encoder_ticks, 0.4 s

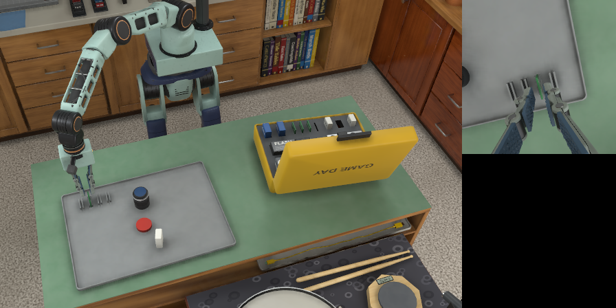R joints 52 66 25 47 -21 67 -35, 553 -457 958, 8 0 -100, 1 -100 0, 18. Torso joints 430. Base. Camera 1693 -384 2294, -63 24 -74, 33 94 2
2642,2798,2333,2587,1805,2806,1654,18,430,0,0,2048

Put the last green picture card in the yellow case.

2640,2823,2326,2592,1803,2775,1654,18,430,0,0,2048
